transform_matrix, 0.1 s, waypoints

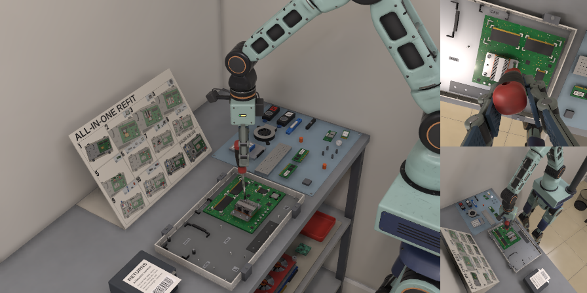R 486 98 186, -2 1 -100, 51 -86 -2, 30. Base. Camera -136 1072 1077, 47 -65 -60, -83 -56 -3
matrix: 0.859 0.512 -0.023 0.486 0.512 -0.859 0.015 0.098 -0.012 -0.025 -1.000 0.186; gripper: 0.030
base: 0.000 0.000 0.000

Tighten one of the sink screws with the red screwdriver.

matrix: 0.983 -0.186 -0.009 0.484 -0.186 -0.982 0.017 0.098 -0.013 -0.015 -1.000 0.183; gripper: 0.021
